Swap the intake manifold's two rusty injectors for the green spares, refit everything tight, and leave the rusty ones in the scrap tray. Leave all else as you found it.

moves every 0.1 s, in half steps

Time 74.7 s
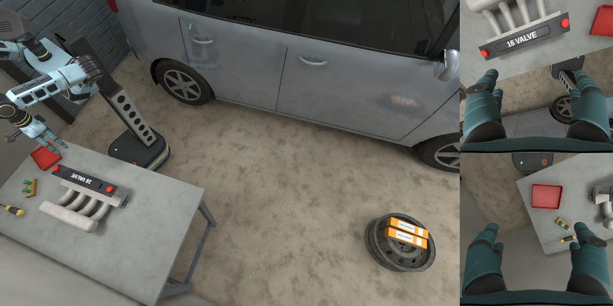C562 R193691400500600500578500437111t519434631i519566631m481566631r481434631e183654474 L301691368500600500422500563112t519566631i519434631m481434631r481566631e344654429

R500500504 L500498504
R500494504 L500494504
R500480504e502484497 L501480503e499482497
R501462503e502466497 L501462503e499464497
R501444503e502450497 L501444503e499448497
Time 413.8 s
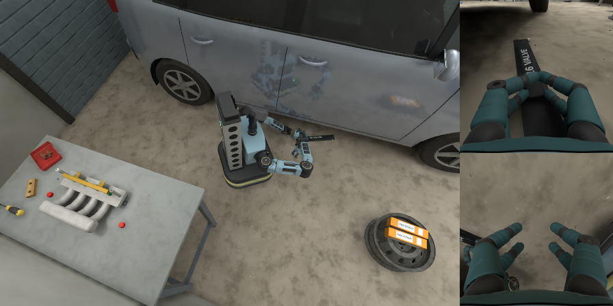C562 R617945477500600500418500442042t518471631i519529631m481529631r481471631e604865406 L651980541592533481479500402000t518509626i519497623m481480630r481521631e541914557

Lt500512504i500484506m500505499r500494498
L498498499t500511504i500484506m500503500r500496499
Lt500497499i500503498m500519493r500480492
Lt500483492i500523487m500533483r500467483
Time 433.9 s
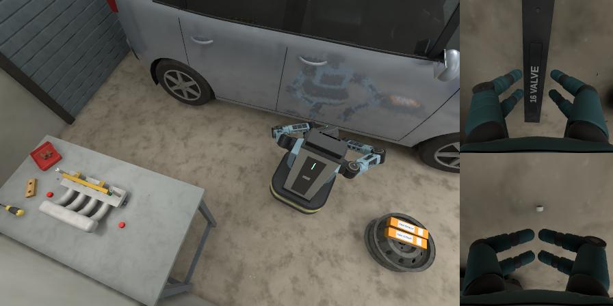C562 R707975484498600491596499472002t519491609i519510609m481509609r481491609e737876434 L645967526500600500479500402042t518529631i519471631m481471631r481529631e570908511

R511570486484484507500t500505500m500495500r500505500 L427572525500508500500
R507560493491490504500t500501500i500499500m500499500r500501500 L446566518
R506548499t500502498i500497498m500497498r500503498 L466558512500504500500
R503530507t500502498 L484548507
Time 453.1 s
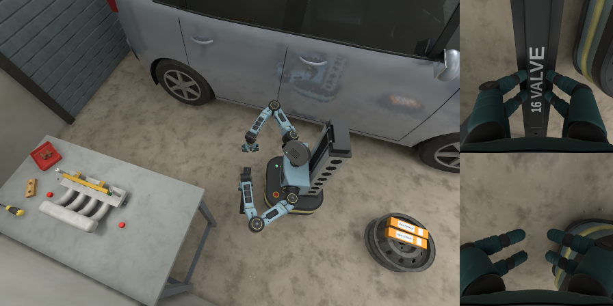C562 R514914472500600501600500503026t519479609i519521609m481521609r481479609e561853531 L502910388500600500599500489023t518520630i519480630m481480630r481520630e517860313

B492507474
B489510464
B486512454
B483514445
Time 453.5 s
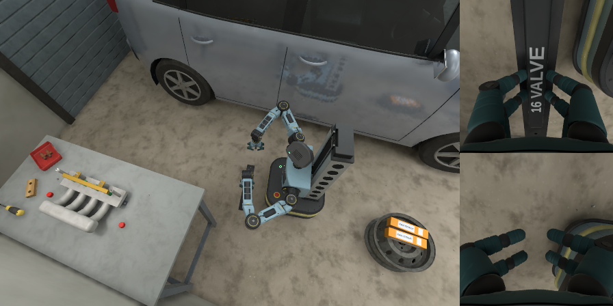C562 R527914477500600501600500491026t519479609i519521609m481521609r481479609e578853530 L505910394500600500597500477023t518520630i519480630m481480630r481520630e511860317

B480516437
B478518432
B477520427
B477521423
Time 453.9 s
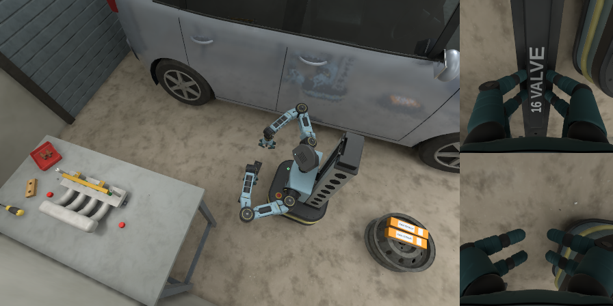C562 R552914481500600501596500471026t519479609i519521609m481521609r481479609e611853522 L513910405500600500590500457023t518520630i519480630m481480630r481520630e503860328

B477522421
B476521422
B476521423
B477520426
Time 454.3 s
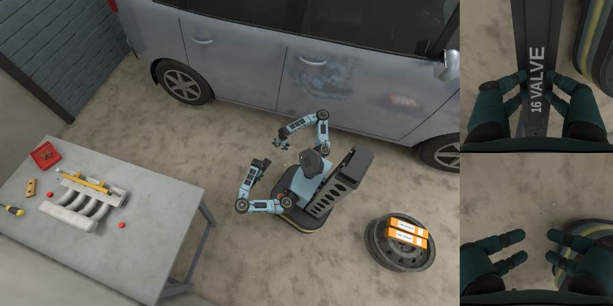C562 R579914479500600501586500449026t519479609i519521609m481521609r481479609e647853505 L523910414500600500578500437023t518520630i519480630m481480630r481520630e495860341

B479519431
B481517437
B483514444
B485512453
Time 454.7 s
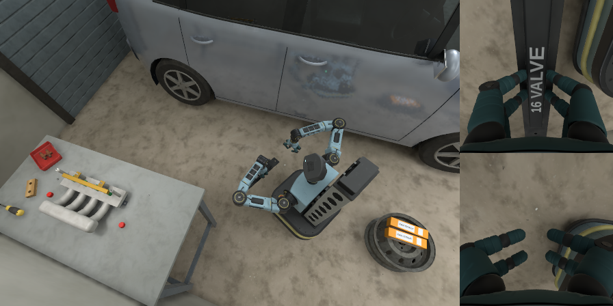C562 R599914473500600501575500434026t519479609i519521609m481521609r481479609e672853485 L533910419500600500565500424023t518520630i519480630m481480630r481520630e492860354

B488510463
B492507474
B495504484
hold
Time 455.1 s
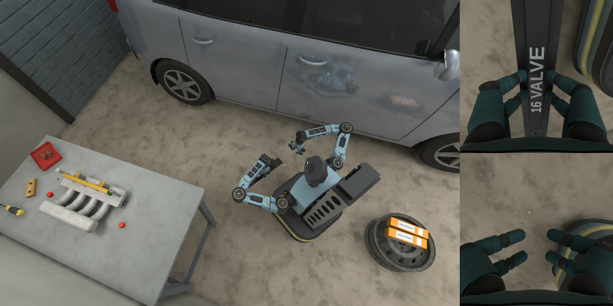C562 R606914470501600501570500429026t519479609i519521609m481521609r481479609e682853475 L537910421500600500559500420023t518520630i519480630m481480630r481520630e491860360

hold
hold
hold
R493520500500510500500
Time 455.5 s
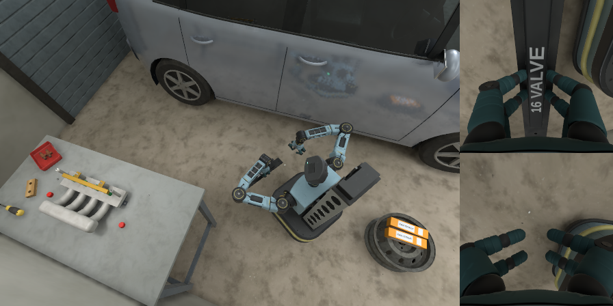C562 R606914470501600501570500429026t519479609i519521609m481521609r481479609e682853475 L537910421500600500560500420023t518520630i519480630m481480630r481520630e491860360

R486544500500520500500
R472584504500538500500
R460614503502552501500
R452638505502562501500
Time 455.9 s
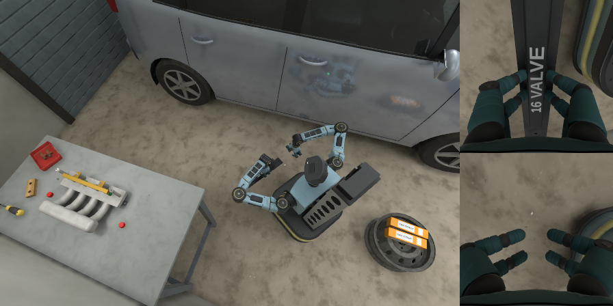C562 R601929470501600500553500415026t519479609i519521609m481521609r481479609e676855478 L537910421500600500560500420023t518520630i519480630m481480630r481520630e491860360

R450650504501566503500e419548527
R452652505501564503500e416554521
R456650503501560503500
R466646502502548504500
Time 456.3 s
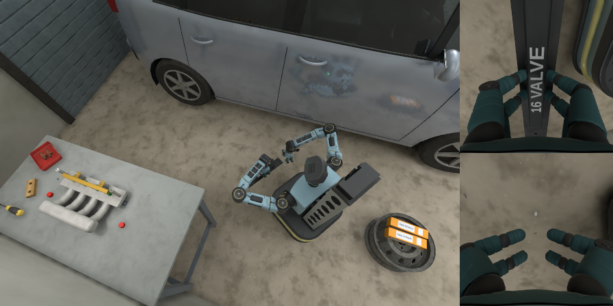C562 R593954471501600499519499402026t519479609i519521609m481521609r481479609e662864481 L537910421500600500560500420023t518520630i519480630m481480630r481520630e491860360

R473640502502536504500
R485634502503522502500
R491626499502512501500
R496602500e463552488
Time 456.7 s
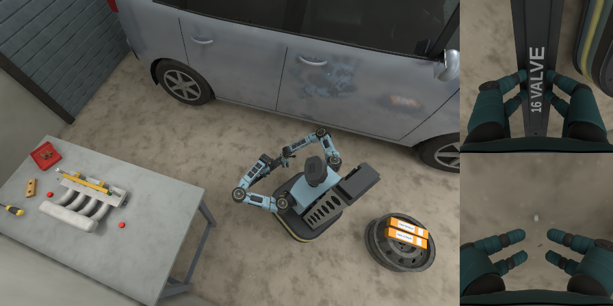C562 R590977471501600500506500400026t519479609i519521609m481521609r481479609e652876481 L537910421500600500560500420023t518520630i519480630m481480630r481520630e491860360

R500576500e471540489
R500544500e485520493
hold
hold
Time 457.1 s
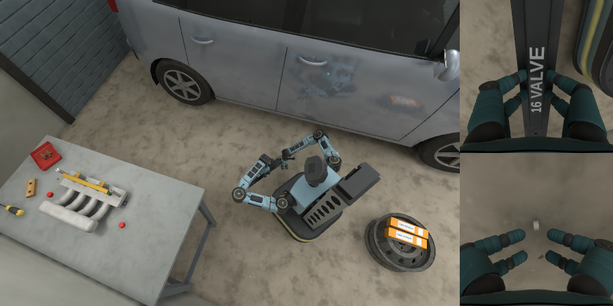C562 R590984471501600500506500400026t519479609i519521609m481521609r481479609e649881479 L537910421500600500560500420023t518520630i519480630m481480630r481520630e491860360

hold
hold
R500510500500498500500t500501499i500498499m500499499r500501499
R501522498499496502500t500503498i500496498m500496498r500504498
R501530498t500501500i500499500m500499500r500501500
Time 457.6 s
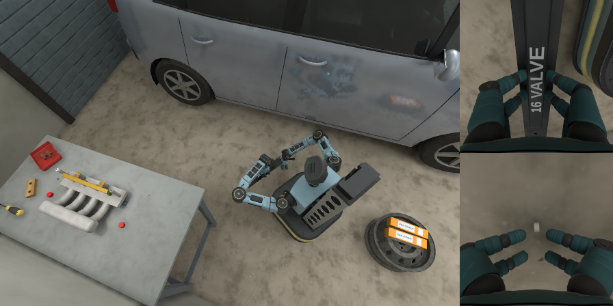C562 R590987471500600500507500400022t519480608i519519608m481519608r481481608e648882479 L537910421500600500560500420023t518520630i519480630m481480630r481520630e491860360

R502532497502496501500t500502499i500497498m500497499r500503499
R500526500t500503501i500498501m500498501r500502501
R501518498t500501500i500498500m500498500r500502500
R500510500t500502501i500499501m500499501r500501501
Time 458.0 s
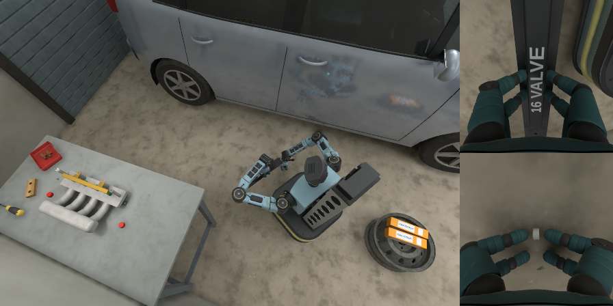C562 R590991471500600500508500400019t519482609i519517608m481517608r481483608e647885478 L537910421500600500560500420023t518520630i519480630m481480630r481520630e491860360

Rt500501499i500498499m500498499r500502499
Rt500503499i500496498m500496498r500504498
Ri500495498m500495498r500505498
R500500500
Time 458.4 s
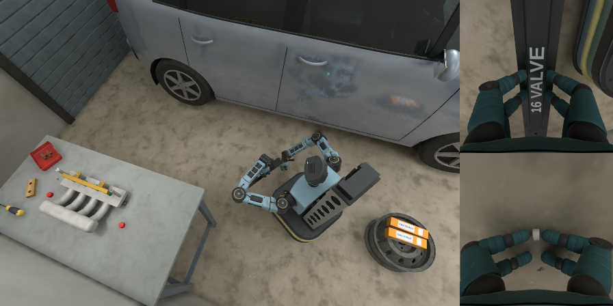C562 R590991471500600501508501400013t519485608i519514607m481513607r481487607e647885478 L537910421500600500560500420023t518520630i519480630m481480630r481520630e491860360

Rt500499502i500502502m500503502r500497502
Rt500503501i500497502m500497502r500503502
Rt500504501i500497502m500497502
Rt500504501
Rt500504501i500496501m500496501r500504501
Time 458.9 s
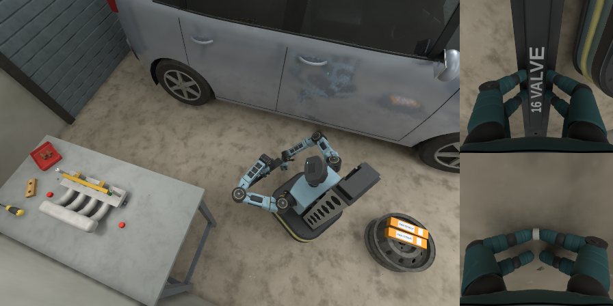C562 R590991471500600501508501400007t519488609i519511609m481511609r481489609e647885478 L537910421500600500560500420023t518520630i519480630m481480630r481520630e491860360

Rt500505500i500496500m500496500r500505500
Rt500499500i500501500m500495500r500505500
Rt500499500i500501500m500495500r500504500
Rt500502499i500497499m500499499r500501499
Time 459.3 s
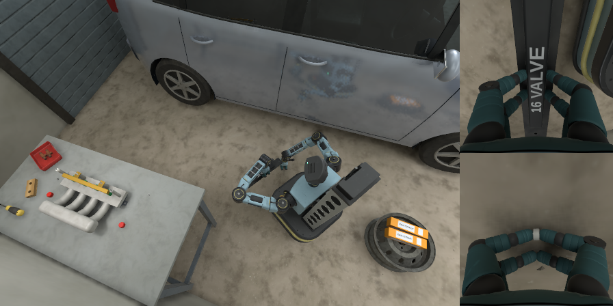C562 R590991471500600501508501400005t519489609i519511609m481507609r481493609e647885478 L537910421500600500560500420023t518520630i519480630m481480630r481520630e491860360

Rt500504498i500494497m500497497r500503497
Rt500505497i500493496m500496496r500504496
R500498500t500504498
R500492500
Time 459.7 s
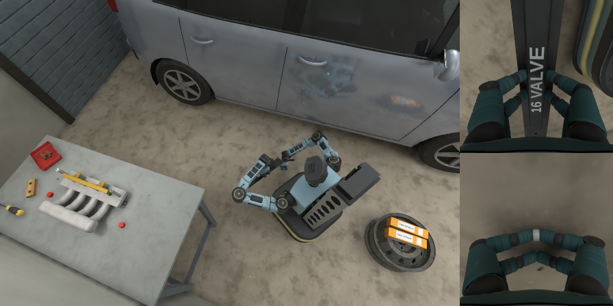C562 R590991471500600501508501400002t519491608i519509608m481506608r481494608e647885478 L537910421500600500560500420023t518520630i519480630m481480630r481520630e491860360

R500486500i500495497
R500482500
R500484500
hold
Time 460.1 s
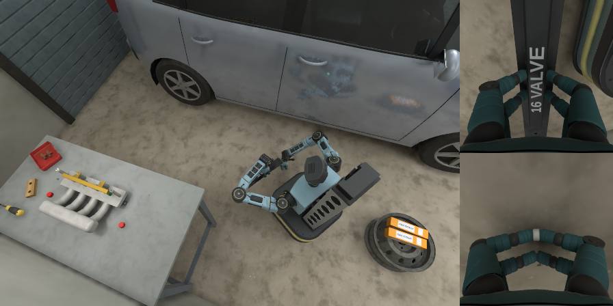C562 R590989471500600501508501400002t519491609i519509608m481506608r481494608e648884478 L537910421500600500560500420023t518520630i519480630m481480630r481520630e491860360

hold
hold
hold
R502490501
R502480501500498500500
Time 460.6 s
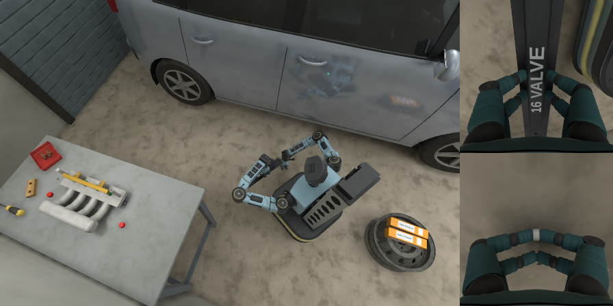C562 R591988471500600501508501400002t519491609i519509608m481506608r481494608e648883479 L537910421500600500560500420023t518520630i519480630m481480630r481520630e491860360

R505458503500492500500
R511436505500484500500
R522412509500472500500e541442514
R530394512500460500500
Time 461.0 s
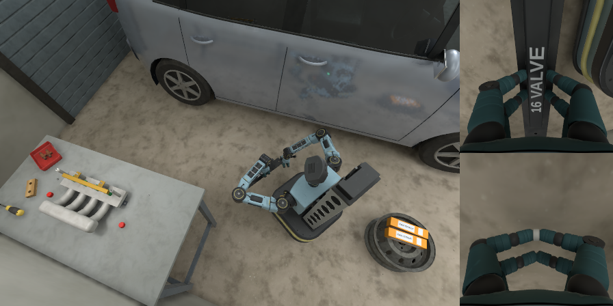C562 R593976472500600501519501402002t519491609i519509608m481506608r481494608e653877480 L537910421500600500560500420023t518520630i519480630m481480630r481520630e491860360

R535384512498454499500
R536378513498450499500
R537376512498452499500
R537376512498458499500
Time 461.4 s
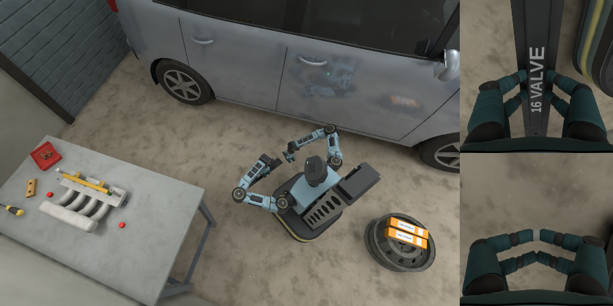C562 R599956474499600500545501411002t519491609i519509608m481506608r481494608e664866481 L537910421500600500560500420023t518520630i519480630m481480630r481520630e491860360

R537376509499466497500
R535374505499474497500e562450480
R532374501499482497500
R530374498498488499500
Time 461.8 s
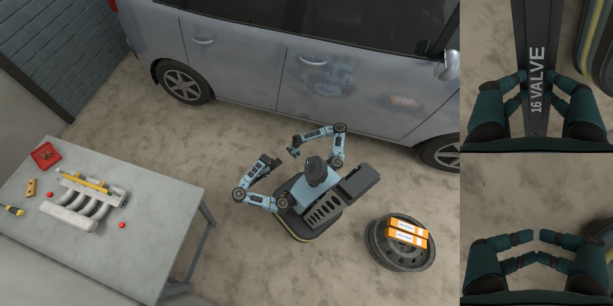C562 R604935475499600500558501418002t519491609i519509608m481506608r481494608e676858478 L537910421500600500560500420023t518520630i519480630m481480630r481520630e491859360

R528380496
R525388497
R520410498
R514434497
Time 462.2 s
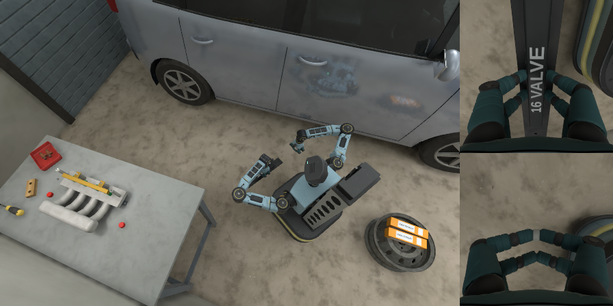C562 R608918475499600500559501419002t519491609i519509608m481506608r481494608e684854474 L537910421500600500560500420023t518520630i519480630m481480630r481520630e491859360

R508462498
hold
hold
hold
hold
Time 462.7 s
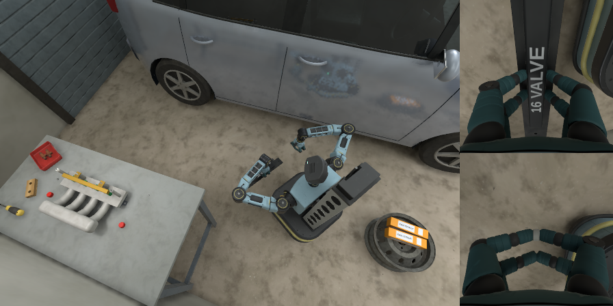C562 R609915475500600500559500419002t519491609i519509608m481506608r481494608e685853473 L537910421500600500560500420023t518520630i519480630m481480630r481520630e491859360

B500500501
B500499505
Lt500480492r500465479 B501498510
B502497515
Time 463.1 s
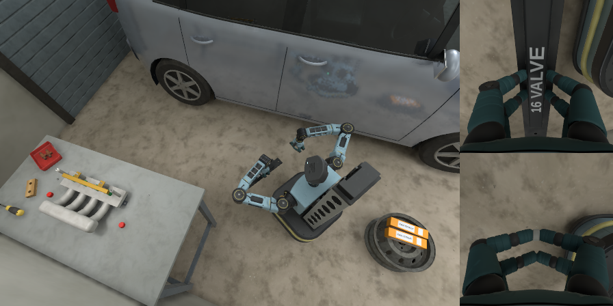C562 R607914475500600500561500421002t519491609i519509608m481506608r481494608e684853475 L536910420500600500561500421023t518520630i519480630m481480630r481520630e491859358

B502496520
B502495525
B503494531
B503493536
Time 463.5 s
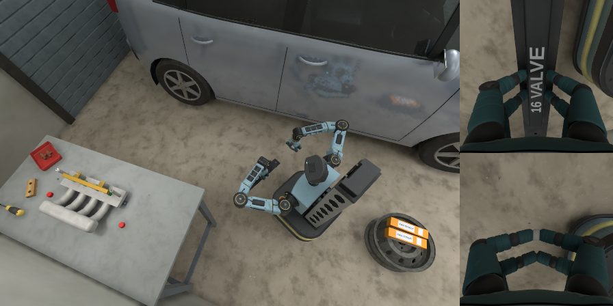C562 R599915476500600500567500426002t519491609i519509608m481506608r481494608e677853482 L533910415500600500568500426023t518520630i519480630m481480630r481520630e493859351

B504492540
B504491544
B505490549
B505490553
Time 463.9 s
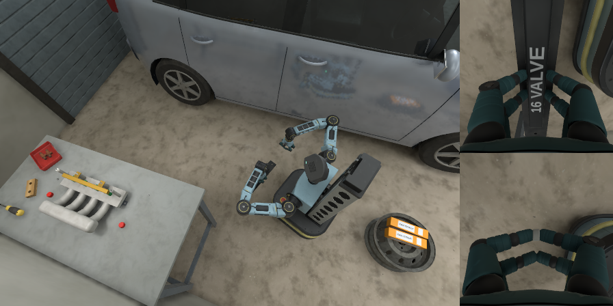C562 R586915477500600500577500436002t519491609i519509608m481506608r481494608e662853492 L528910407500600500577500436023t518520630i519480630m481480630r481520630e498859339

B506489557
B506488561
B506487565
R500498500502500501500 B507487568
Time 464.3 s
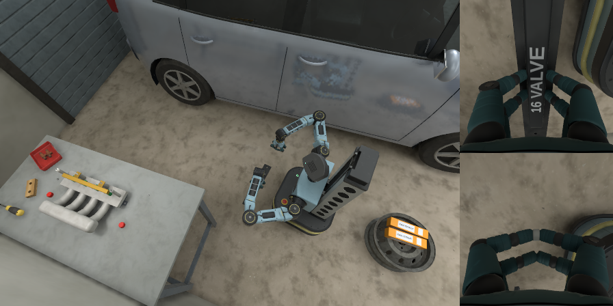C562 R568915475500600500587500451002t519491609i519509608m481506608r481494608e641853504 L524910395500600500588500452023t518520630i519480630m481480630r481520630e507859323

B507487571
B508486574
B508485577
B508485579
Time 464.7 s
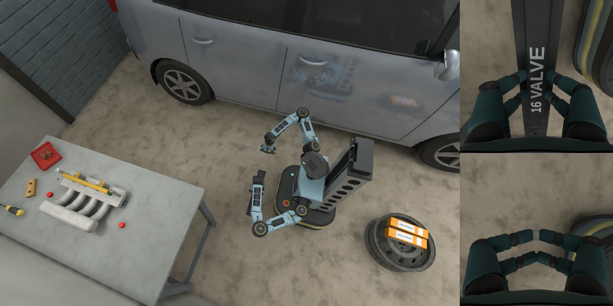C562 R546914467500600500596500473002t519491609i519509608m481506608r481494608e611853512 L522910380500600500596500473023t518520630i519480630m481480630r481520630e522859306

B508485581
B508484582
B509483584
B509483585
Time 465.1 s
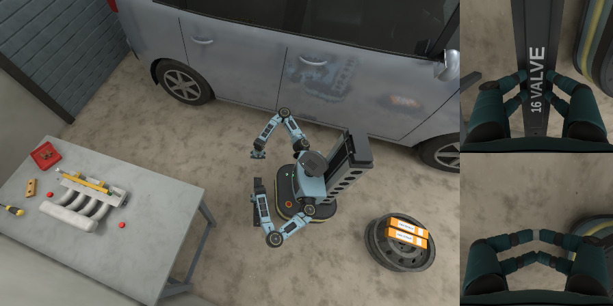C562 R526914454500600500600500497002t519491609i519509608m481506608r481494608e578853514 L524910364500600500600500498023t518520630i519480630m481480630r481520630e542859292

B509484586
B509484586
B509484586
B509483586
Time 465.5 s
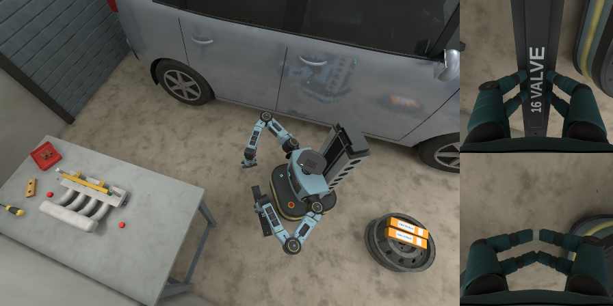C562 R509914435500600500597500523002t519491609i519509608m481506608r481494608e543853506 L531910347500600500597500524023t518520630i519480630m481480630r481520630e566859283

B509483586
B508484585
B508484584
B508484582
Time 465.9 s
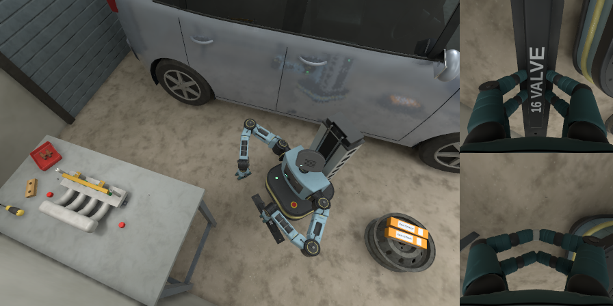C562 R497914413500600500588500548002t519491609i519509608m481506608r481494608e513853491 L541910334500600500588500548023t518520630i519480630m481480630r481520630e592859280

B509484580
B508485578
B508486576
B508486574
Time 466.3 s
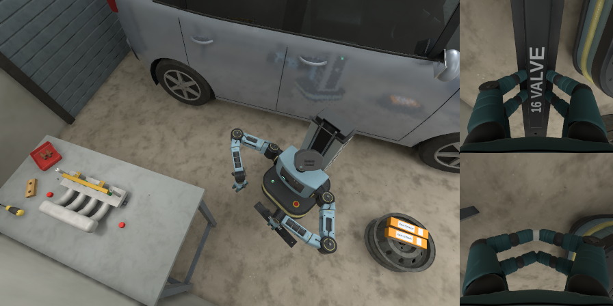C562 R492914391500600500574500567002t519491609i519509608m481506608r481494608e488853469 L553910324500600500574500567023t518520630i519480630m481480630r481520630e616859284

B507486571
B506487567
B506488564
B506488560
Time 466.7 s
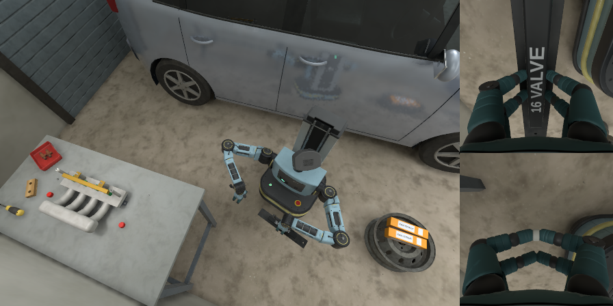C562 R492914371500600500559500580002t519491609i519509608m481506608r481494608e472853447 L565910318500600500559500581023t518520630i519480630m481480630r481520630e635859292

B506489556
B505490552
B505491549
B504491544
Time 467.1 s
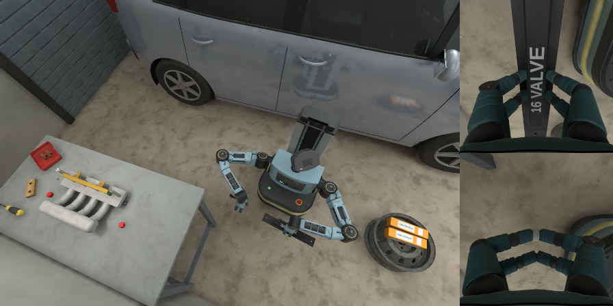C562 R494914356500600500546500589002t519491609i519509608m481506608r481494608e463853427 L575910315500600500546500589023t518520630i519480630m481480630r481520630e649859300

B504492539
B503493534
B503494529
B502495524
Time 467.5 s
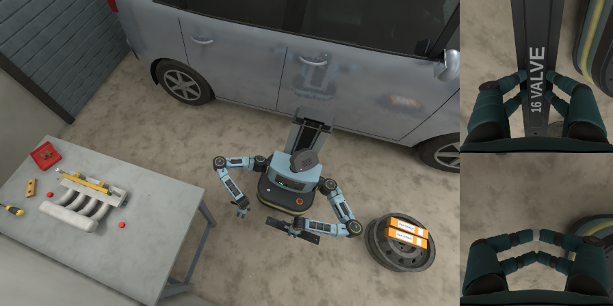C562 R497914347500600500537500593002t519491609i519509608m481506608r481494608e458853414 L581910314500600500537500593023t518520630i519480630m481480630r481520630e657859307

B502497519
B501498515
B501498509
B500499504
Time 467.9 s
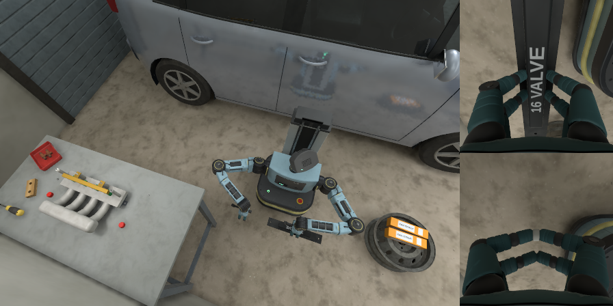C562 R498914343500600500534500594002t519491609i519509608m481506608r481494608e457853407 L584910314500600500533500594023t518520630i519480630m481480630r481520630e660859310

hold
hold
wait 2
R500496500 L500496500
R500490500e500492500 L500490500e500492500
